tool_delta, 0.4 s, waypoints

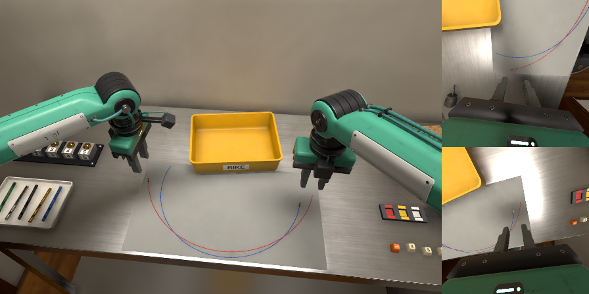R 196 578 380, 0 100 -1, 99 0 -16, 27. L -206 602 461, 0 100 -1, -22 -1 -97, 36. Camera 1553, -1 77 64, 100 1 0

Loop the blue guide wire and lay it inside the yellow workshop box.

R515492547500500513488 L523451525501501420494
